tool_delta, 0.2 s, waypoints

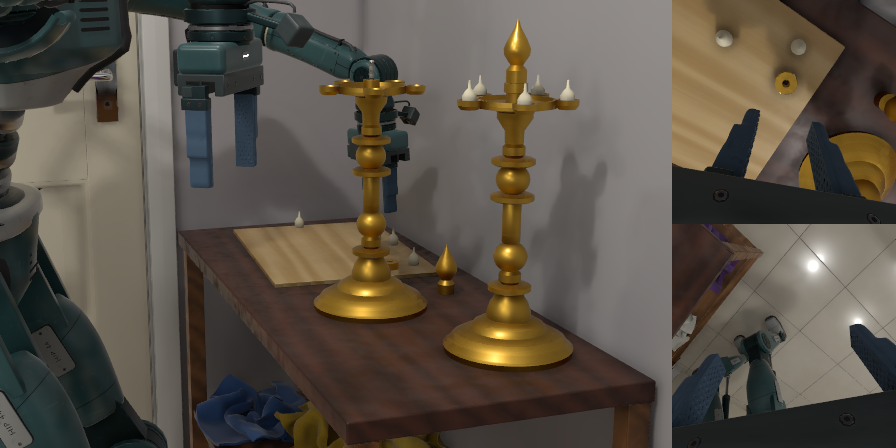R -110 179 1069, 1 100 0, -27 0 -96, 110. L 72 359 1754, 6 100 1, 54 -2 -84, 43. Base. Camera 1199, 0 22 98, 100 0 0

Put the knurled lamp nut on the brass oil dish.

R500500500 L510501529501495496500 B500500500
